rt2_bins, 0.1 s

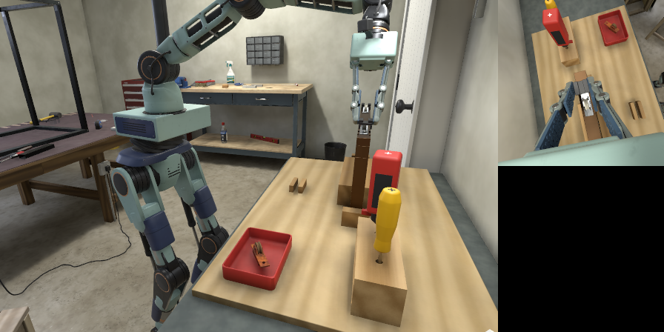R 705 -27 269, 10 -49 -87, -98 -20 0, 27. Camera 835 -728 398, -50 79 -35, 85 53 -3

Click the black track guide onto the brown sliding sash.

0 128 128 128 128 129 128 219
